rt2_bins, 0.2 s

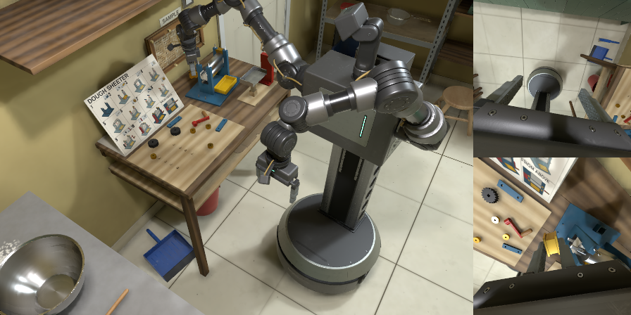R 132 -789 204, 0 0 -100, -56 -83 0, 24. L 528 7 329, 0 0 -100, 0 -100 0, 110. Base. Camera 1096 407 1213, -49 -48 -73, -66 75 -5

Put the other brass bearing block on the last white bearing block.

0 103 123 147 128 128 77 252 128 128 128 128 128 128 0 128 128 128
